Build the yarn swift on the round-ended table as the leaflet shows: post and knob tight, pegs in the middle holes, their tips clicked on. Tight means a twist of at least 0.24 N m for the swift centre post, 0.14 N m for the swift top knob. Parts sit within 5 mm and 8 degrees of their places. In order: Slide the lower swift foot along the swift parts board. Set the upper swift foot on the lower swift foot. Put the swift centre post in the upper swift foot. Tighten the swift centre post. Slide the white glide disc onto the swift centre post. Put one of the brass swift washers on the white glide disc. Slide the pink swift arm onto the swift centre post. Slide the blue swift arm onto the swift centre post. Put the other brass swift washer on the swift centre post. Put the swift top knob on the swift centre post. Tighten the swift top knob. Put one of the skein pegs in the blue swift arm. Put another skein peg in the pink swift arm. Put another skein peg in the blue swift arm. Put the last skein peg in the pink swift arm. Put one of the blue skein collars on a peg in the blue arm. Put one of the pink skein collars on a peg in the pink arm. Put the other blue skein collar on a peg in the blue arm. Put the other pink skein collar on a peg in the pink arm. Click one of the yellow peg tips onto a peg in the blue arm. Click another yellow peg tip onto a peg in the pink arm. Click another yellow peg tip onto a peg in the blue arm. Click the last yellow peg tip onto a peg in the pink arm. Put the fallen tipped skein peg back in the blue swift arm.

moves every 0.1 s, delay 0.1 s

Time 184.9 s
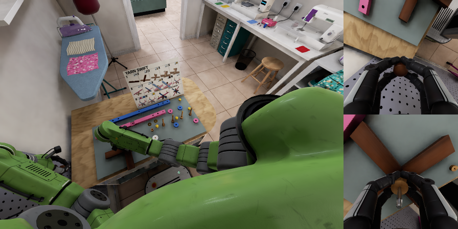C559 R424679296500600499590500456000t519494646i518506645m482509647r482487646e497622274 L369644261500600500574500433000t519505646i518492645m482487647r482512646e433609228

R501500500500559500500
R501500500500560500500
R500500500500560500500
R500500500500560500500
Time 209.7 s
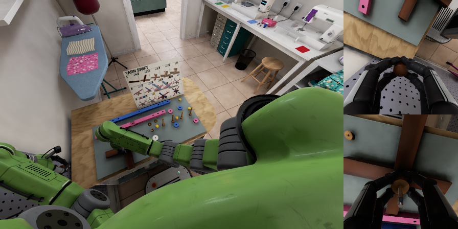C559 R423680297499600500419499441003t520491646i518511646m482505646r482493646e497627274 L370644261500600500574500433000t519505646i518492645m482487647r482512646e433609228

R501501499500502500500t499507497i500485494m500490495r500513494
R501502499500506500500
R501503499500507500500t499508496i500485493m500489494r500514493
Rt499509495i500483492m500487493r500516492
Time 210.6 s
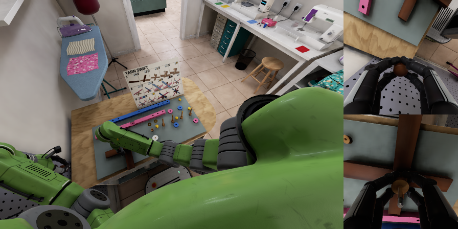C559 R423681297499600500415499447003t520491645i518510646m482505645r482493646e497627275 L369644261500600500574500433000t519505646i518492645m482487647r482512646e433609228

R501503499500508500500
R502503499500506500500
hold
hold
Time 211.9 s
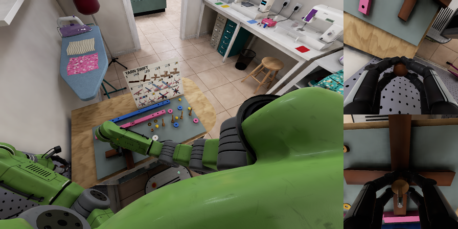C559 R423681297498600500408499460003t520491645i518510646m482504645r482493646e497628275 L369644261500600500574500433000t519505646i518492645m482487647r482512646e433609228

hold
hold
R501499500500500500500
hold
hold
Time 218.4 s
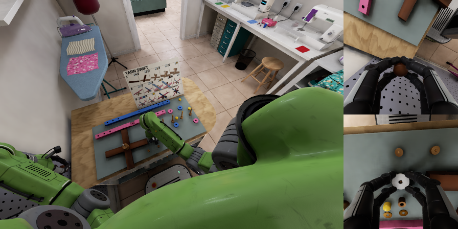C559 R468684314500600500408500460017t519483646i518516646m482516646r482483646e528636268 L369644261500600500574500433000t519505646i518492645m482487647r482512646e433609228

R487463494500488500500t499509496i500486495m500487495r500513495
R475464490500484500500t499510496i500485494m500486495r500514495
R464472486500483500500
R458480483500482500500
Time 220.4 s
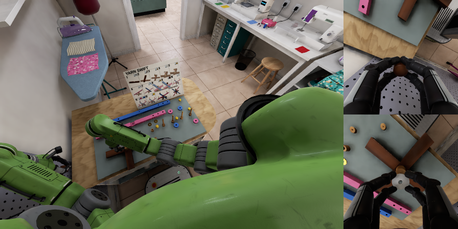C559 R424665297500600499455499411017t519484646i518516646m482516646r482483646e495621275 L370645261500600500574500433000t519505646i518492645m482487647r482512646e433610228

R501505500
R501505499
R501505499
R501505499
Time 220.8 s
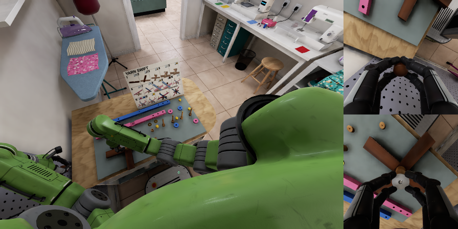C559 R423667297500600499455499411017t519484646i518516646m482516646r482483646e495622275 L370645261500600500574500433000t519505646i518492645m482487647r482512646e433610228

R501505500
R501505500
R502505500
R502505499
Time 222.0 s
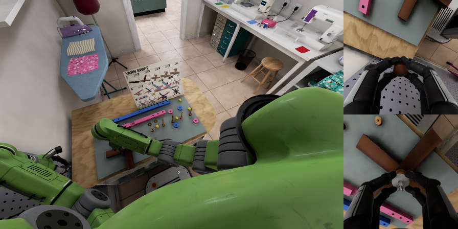C559 R423674297500600499455499411017t519484646i518516646m482516646r482483646e496624275 L370645261500600500574500433000t519505646i518492645m482487647r482512646e433610228

R501504500
hold
hold
R502500500500501500500t499507497i501489496m501490496r501510496
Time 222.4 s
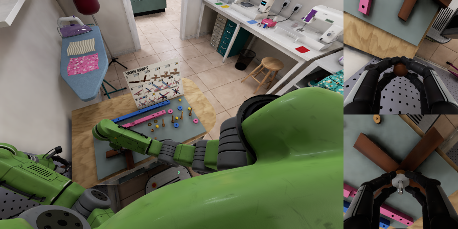C559 R423676297500600499455499411017t519484646i518516646m482516646r482483646e496625275 L370645261500600500574500433000t519505646i518492645m482487647r482512646e433610228

Rt500502499i500496499m500496499r500503499
Rt500499500i500501500m500501500r500499500
Rt500499500i500501500m500501500r500499500
R501500499500499500500t500499500i500501500m500502500r500499500
Rt500498500i500502500m500502500r500498500
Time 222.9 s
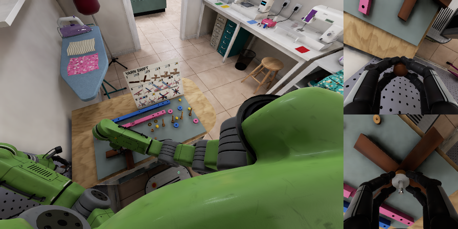C559 R424676297500600499454499411021t519481646i518518647m482519646r482481646e497625275 L370645261500600500574500433000t519505646i518492645m482487647r482512646e433610228

Rt500495500i500506500m500505500r500495500
Rt500494500i500507500m500506500r500494500
Rt500496500i500504500m500504500r500496500
R501497500500501500500t500503500i500496500m500497500r500503500
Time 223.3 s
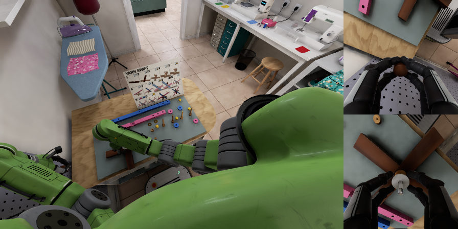C559 R424676297500600499455499411033t519476646i518524647m482524646r482476646e497625275 L370645261500600500574500433000t519505646i518492645m482487647r482512646e433610228

R501486500500504500500i500495500
R503473502500509500500t500505500i500495500m500495500r500505500
R509465510501520500500t500505500i500495500m500495500r500505500
R517465520501531500500t500504500i500495500m500495500r500505500
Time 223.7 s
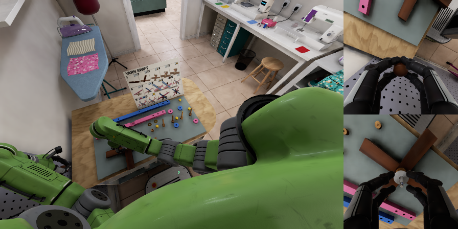C559 R425667299500600500442500419021t519482646i518519647m482519647r482481646e496623275 L370645261500600500574500433000t519505646i518492645m482487647r482512646e433610228

R525478531500537500500t500504500i500495500m500495500r500505500
R530494539499539500500t500504500i500495500m500495500r500505500
R532505542500539499500t500504500i500495500m500495500r500505500
R533508542500538499500t500504500i500495500m500495500r500505500
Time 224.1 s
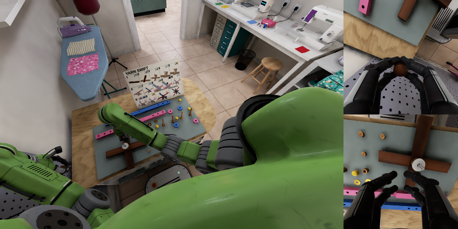C559 R436662313499600500408499461010t519487646i518513647m482513647r482487647e501623280 L370645261500600500574500433000t519505646i518492645m482487647r482512646e433610228

R532510541501538500500t500504500i500495500m500495500r500505500
R531513540501538500500t500504500i500495500m500495500r500505500
R530518538500537499500t500504500i500495500m500495500r500505500
R527523533500535499500t500504500i500496500m500496500r500505500
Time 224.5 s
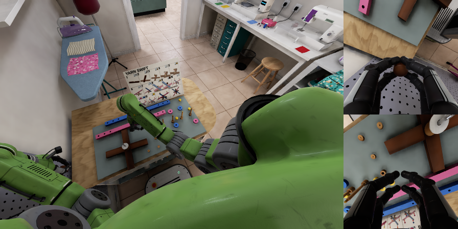C559 R448668331500600500401500515000t519492646i518507647m482507647r482492647e507628285 L369645261500600500574500433000t519505646i518492645m482487647r482512646e433610228

R518523522501529500500t500501500i500498499m500498499r500502499
R509520511501521500500t500505498i500492496m500492496r500508496
R504512504501511500500t500508496i500486494m500487494r500513494
R502505501501504500500i500488495m500488495r500512495
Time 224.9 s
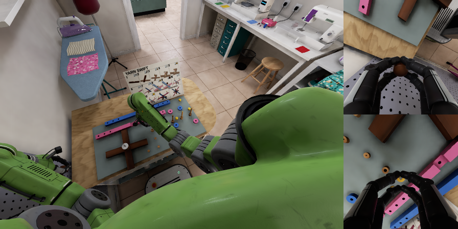C559 R453676337500600500411500545000t519493646i518505646m482506646r482494646e509630287 L369645261500600500574500433000t519505646i518492645m482487647r482512646e433610228

Rt500503499i500494498m500494498r500506498
R501500499i500495498r500505498
Ri500495498m500495498
hold
R501501500t500503498
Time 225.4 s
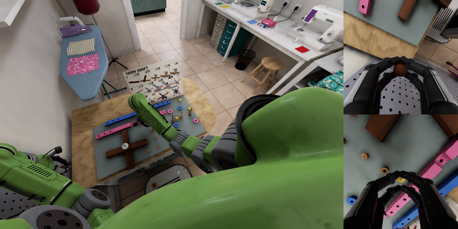C559 R453677337500600500411500546000t519493647i518505647m482506647r482494647e509631287 L369645261500600500574500433000t519505646i518492645m482487647r482512646e433610228

R501507500
R501514500i500496498r500505498
R502520500
R501520500t500503499r500504498
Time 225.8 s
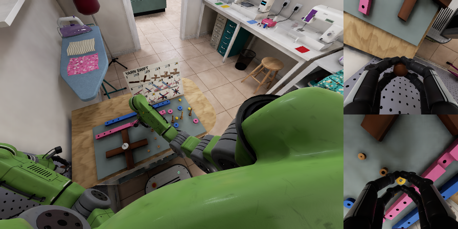C559 R453682337501600500411500546000t519492646i518505647m482506647r482494647e510632286 L369645261500600500574500433000t519505646i518492645m482487647r482512646e433610228

R501516500m500495498
R501510499
R501505496
R501503492m500496498
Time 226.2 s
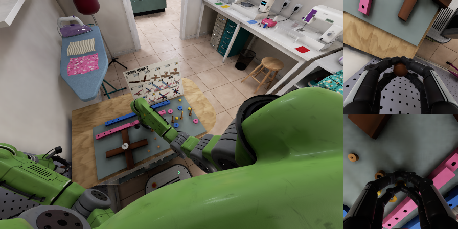C559 R453687337500600501411500546000t519492646i518505647m482506646r482493646e510632286 L369645261500600500574500433000t519505646i518492645m482487647r482512646e433610228

R501502489r500504498
R501501489t500502498
R501495493m500496498
R501485497m500497498
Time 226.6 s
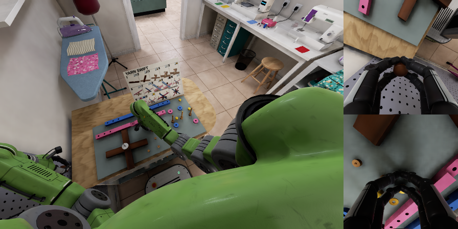C559 R453686334501600501411500546000t519492646i518505646m482506646r482493646e511633284 L369645261500600500574500433000t519505646i518492645m482487647r482512646e433610228

R500471499
R501461499
R501456499r500503498
R501455500
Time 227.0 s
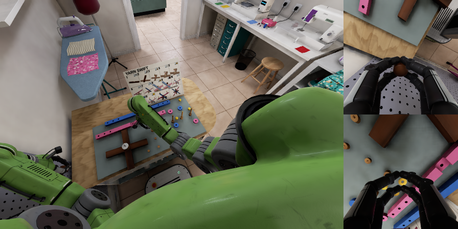C559 R453672333500600501411500546000t519492646i518505646m482507646r482494646e510630285 L369645261500600500574500433000t519505646i518492645m482487647r482512646e433610228

R500462500i500497498
R501473499
R501485499
hold
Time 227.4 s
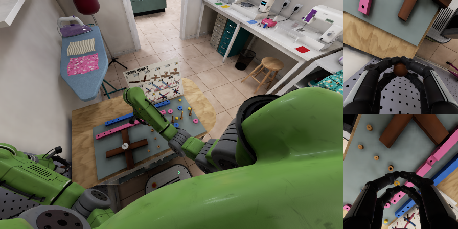C559 R453660334500600501411500546000t519492646i518505646m482506646r482493646e508625286 L369645261500600500574500433000t519505646i518492645m482487647r482512646e433610228

Rt500498501i500502501m500503501r500497501
Rt500500501i500501501m500501501r500500501
Ri500501501r500500501
Rt500492504i500509504m500508504r500492504
Rt500473507i500531507m500531507r500469507
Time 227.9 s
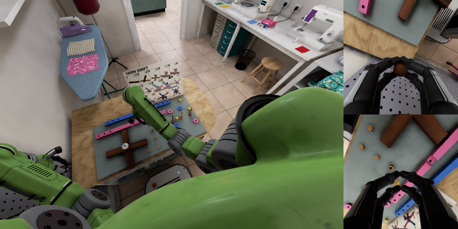C559 R453660333500600501411500546003t519490648i518508648m482509648r482491648e508625287 L369645261500600500574500433000t519505646i518492645m482487647r482512646e433610228

Rt500453504i500548504m500544505r500456505
Rt500449497i500548498m500550497r500450497
Rt500466495i500537495m500540493r500459493
Rt500481495i500524494r500475494
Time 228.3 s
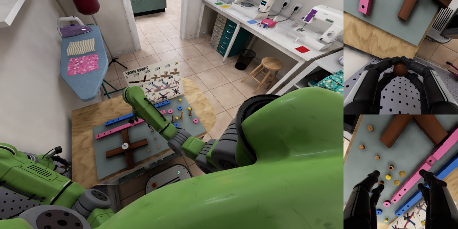C559 R453660333500600501411500546112t519434650i518562651m482563650r482437650e508625287 L369645261500600500574500433000t519505646i518492645m482487647r482512646e433610228

Rt499491497
Rr500497499
R501497500t500505499i500499498m500498499r500503499
R501489500t500513500i500492500m500492500r500509500
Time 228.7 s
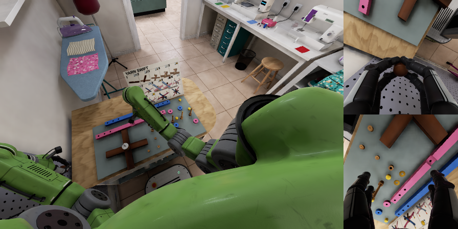C559 R453660334500600501411500546126t518427647i518573647m482573647r482427647e508625287 L369645261500600500574500433000t519505646i518492645m482487647r482512646e433610228

R502478500t500512500i500489500m500488500r500511500
R502465499t500509500i500489500m500489500r500510500
R501456499t500506499i500490499m500489499r500510499
R501453499500499500500t500505499i500490499m500489499r500510499
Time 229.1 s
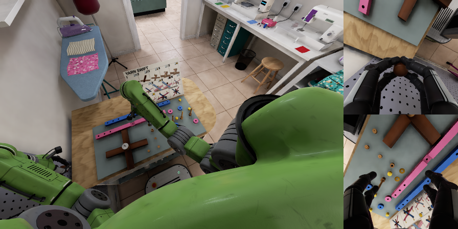C559 R453647333500600501411500546101t518442647i518558647m482558647r482441647e508612287 L369645261500600500574500433000t519505646i518492645m482487647r482512646e433610228

R501453500500497500500t500504500i500489500m500489500r500510500
R501458502500489500500t500506500i500488499m500487497r500512499
R501465505500481500500t500507500i500488495m500487493r500512496
R501477512500473500500t500508500i500488490m500487488r500512491
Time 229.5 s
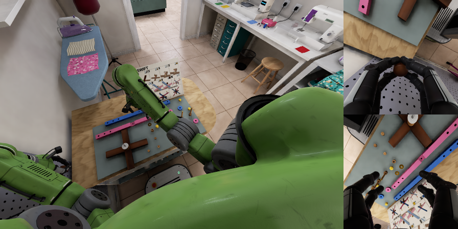C559 R453630335500600501405500532079t518449647i518544645m482542643r482456645e508595287 L369645261500600500574500433000t519505646i518492645m482487647r482512646e433610228

R501489517500468500500t500508498i500487485m500488487r500513485e497481510 Le500501500
R502504517500467500500t500509495i500489489m500489491r500511488
R501515512500469501500t500509491i500490494m500490496r500510493
R502526506500472501500t500509488i500491498m500494499r500509498
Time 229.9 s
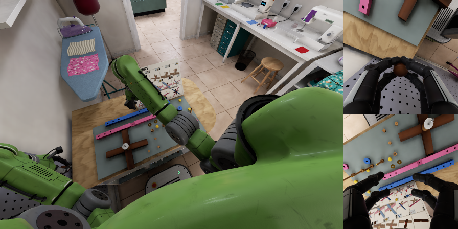C559 R453631341500600500401500486052t518461641i518528631m482527631r482471631e507593290 L369646261500600500574500433000t519505646i518492645m482487647r482512646e433611228

R502531502500476500500t500511490i500495500m500495500r500505500
R501539500500481500500t500510494i500496500r500504500e503520497
R500544499500487501500t500508497e504522496
R501547499501494501500t500504500i500499500r500501500e504523496
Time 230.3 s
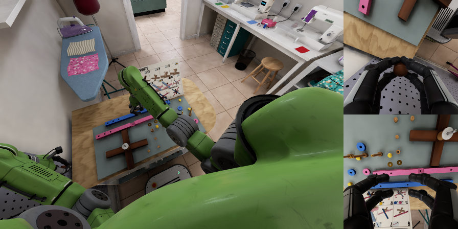C559 R453646342500600499409500458033t518473631i518522631m482523631r482477631e508600290 L369645261500600500574500433000t519505646i518492645m482487647r482512646e433610228

R501547500t500500499i500496499m500496499r500505499
R501546500t500502500i500499500m500499500r500501500
R501545500t500502499i500498499m500498499r500502499
R501544499t500504500i500502500m500501500r500498500
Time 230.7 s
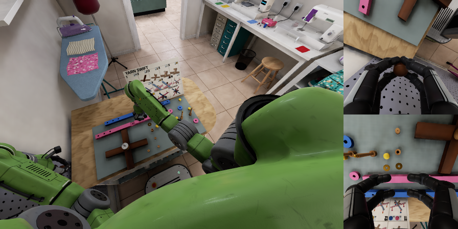C559 R453665342500600500410500457029t518476631i518520630m482521630r482479630e509609289 L369644261500600500574500433000t519505646i518492645m482487647r482512646e433609228

R501541499t500502500
R501532499
R501521499
R501511500
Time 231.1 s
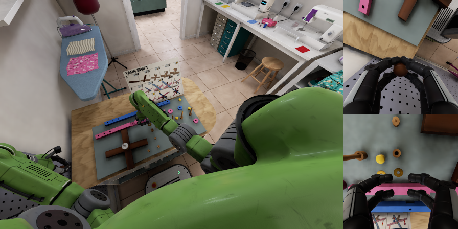C559 R453679342500600500410500457028t518478631i518522630m482521630r482478630e509614288 L369644261500600500574500433000t519505646i518492645m482487647r482512646e433609228

R501505500
R501501500500500500500
hold
hold
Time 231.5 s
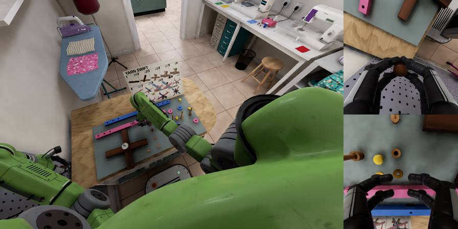C559 R453681342500600500410500457028t518478631i518522630m482521630r482478630e509615289 L369644261500600500574500433000t519505646i518492645m482487647r482512646e433609228

R502499499500485500500
R503499498500470500500
R503500498500463500500
R503500498500463500500
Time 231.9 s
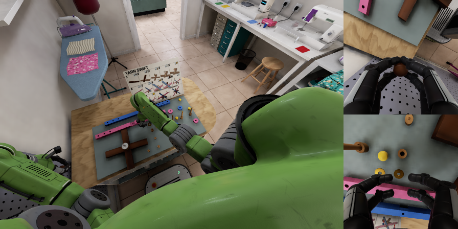C559 R454681341500600500430500429028t518478631i518522630m482521630r482478630e510614288 L369644261500600500574500433000t519505646i518492645m482487647r482512646e433609228

R503499498500463500500
R503499498500463500500
R503499498500463500500
R503500498500462500500
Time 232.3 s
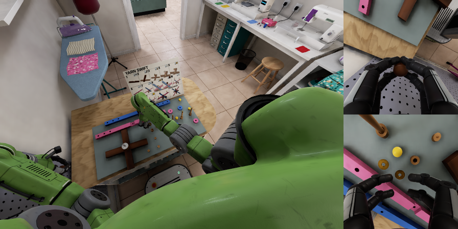C559 R455681341500600500476500403028t518478631i518522630m482521630r482478630e510613288 L369644261500600500574500433000t519505646i518492645m482487647r482512646e433609228

R503499498500462500500
R503500498500463500500
R503499498500463500500
R503499499500463500500
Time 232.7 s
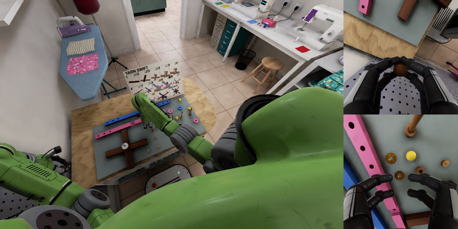C559 R455681340500600500530500405028t518478631i518522630m482521630r482478630e511612287 L369644261500600500574500433000t519505646i518492645m482487647r482512646e433609228

R503499499500463500500
R503500498500463500500
R503500498500463500500
R503499498500463501500
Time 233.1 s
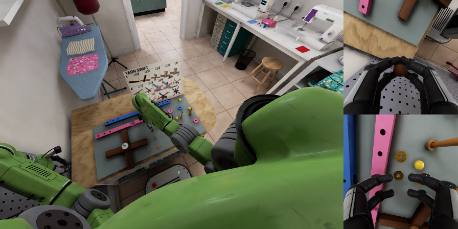C559 R456681340501600500575499434028t518478631i518522630m482521630r482478630e511610287 L369644261500600500574500433000t519505646i518492645m482487647r482512646e433609228

R503499498500463501500e502493499
R503499498500462500500
R503500498500462500500
R503500498500463500500
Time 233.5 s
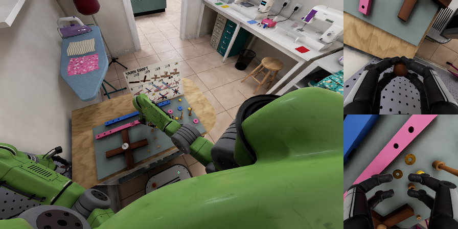C559 R457682339500600500598500483028t518478631i518522630m482521630r482478630e512609286 L370645261500600500574500433000t519505646i518492645m482487647r482512646e433610228

R503499499501463500500
R503499499501463500500
R503500498500463500500
R503499498499463500500
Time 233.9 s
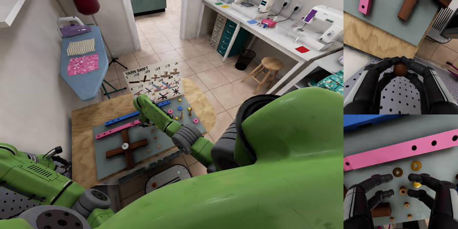C559 R458682339500600500593499536028t518478631i518522630m482521630r482478630e513608285 L369645261500600500574500433000t519505646i518492645m482487647r482512646e433610228

R503499498500463500500
R502499499500465501500
R502499499500478500500
R502500499500492500500
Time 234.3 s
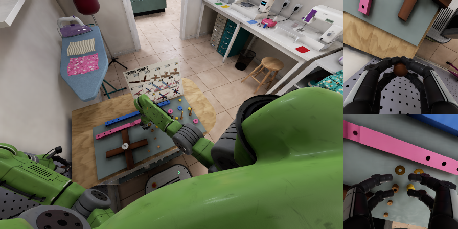C559 R459682338500600500568500573028t518478631i518522630m482521630r482478630e513606285 L369645261500600500574500433000t519505646i518492645m482487647r482512646e433610228

hold
hold
R501510499
R501521499
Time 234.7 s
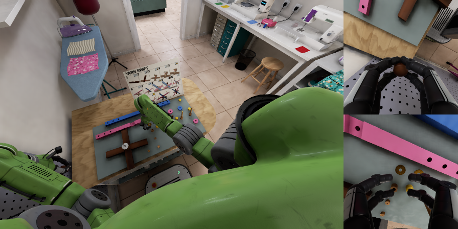C559 R459683338500600500567500574028t518478631i518522630m482521630r482478630e513607285 L369645261500600500574500433000t519505646i518492645m482487647r482512646e433610228

R501523499
R500517500
R501511499500500500500
R502506499r500500501
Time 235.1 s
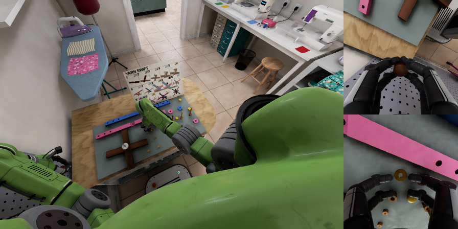C559 R459691338500600500567500574028t518478631i518522630m482521630r482478630e512610286 L369645261500600500574500433000t519505646i518492645m482487647r482512646e433610228

hold
hold
R501500499
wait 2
R502500499
R502501499
hold
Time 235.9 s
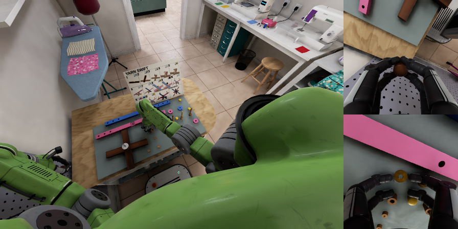C559 R459692338500600500567500574028t518478631i518522630m482521630r482478630e512610286 L370645261500600500574500433000t519505646i518492645m482487647r482512646e433610228

hold
Rr500499501
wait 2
Rt500505500i500495500m500495500r500505500
hold
R501501499r500505500
Rt500498500i500500501m500495500r500505500
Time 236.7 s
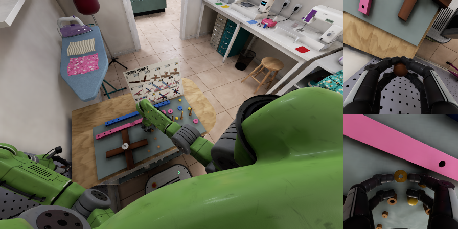C559 R459692338500600500567500574022t518481631i518519631m482517630r482481631e512610286 L370645261500600500574500433000t519505646i518492645m482487647r482512646e433610228

Rr500505500
Rm500495501r500505500
Rm500495500r500506500
Ri500500499m500495500
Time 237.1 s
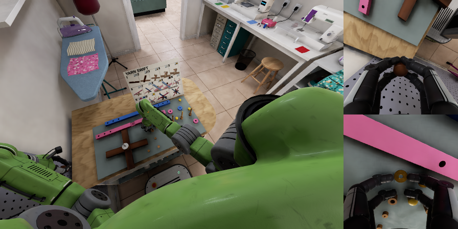C559 R458692338500600500567500574024t518479631i518520631m482513631r482484631e512610286 L369645261500600500574500433000t519505646i518492645m482487647r482512646e433610228

Ri500500499m500495500r500506500
R502500500m500495500r500506500
Rm500495500
Ri500500501r500506499
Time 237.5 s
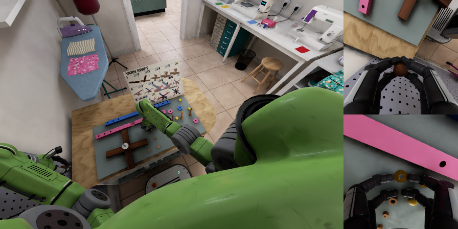C559 R458691338500600500567500574024t518479631i518519630m482507631r482488631e512610286 L370645261500600500574500433000t519505646i518492645m482487647r482512646e433610228

Rr500506499
R502501499r500506499
Rt500505499i500497499m500497498r500503498
Rt500507498i500494497m500494496r500506496
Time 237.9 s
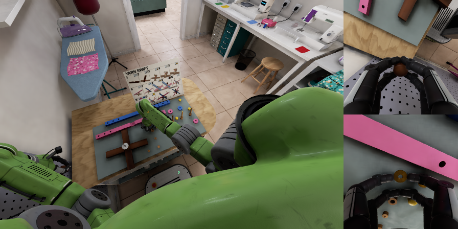C559 R458692338500600500567500574023t518480630i518519631m482505631r482492631e512610286 L370645261500600500574500433000t519505646i518492645m482487647r482512646e433610228

hold
Rm500494497
Rt500505498
Ri500494497
hold
R502502500
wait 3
